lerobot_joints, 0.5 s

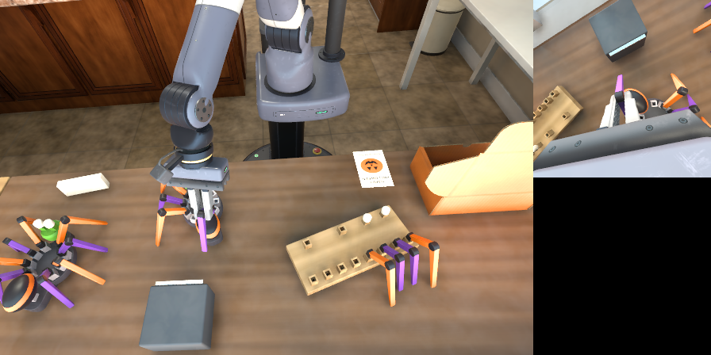R joints 26 38 85 11 36 -22, 562 -219 157, 38 -7 -92, -20 -98 -1, 12. Torso joints 511. Base. Camera 876 -66 687, -59 -3 -80, 4 100 -7
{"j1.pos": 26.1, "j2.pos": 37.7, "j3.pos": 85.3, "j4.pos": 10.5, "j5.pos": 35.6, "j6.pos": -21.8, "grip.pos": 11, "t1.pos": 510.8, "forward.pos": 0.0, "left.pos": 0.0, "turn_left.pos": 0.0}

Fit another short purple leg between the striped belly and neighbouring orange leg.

{"j1.pos": 33.7, "j2.pos": 42.3, "j3.pos": 85.7, "j4.pos": 12.2, "j5.pos": 30.6, "j6.pos": -24.6, "grip.pos": 0, "t1.pos": 510.8, "forward.pos": 0.0, "left.pos": 0.0, "turn_left.pos": 0.0}
